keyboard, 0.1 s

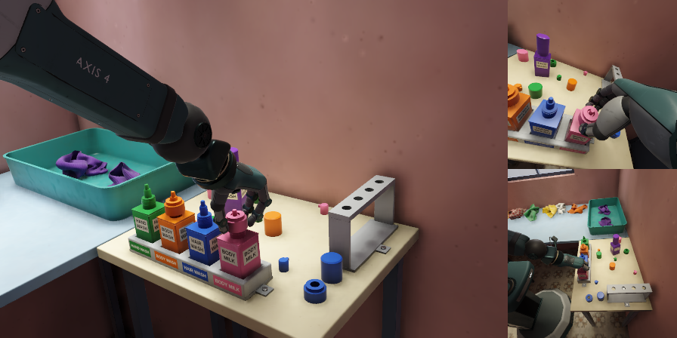R -54 349 689, -17 95 25, 81 -1 58, 30, tips 14 23 124, 24 68 125, 6 68 125. Base. Camera 1269, -3 35 93, 100 7 0

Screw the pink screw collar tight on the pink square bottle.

> s1 i4 e4 j2 x15
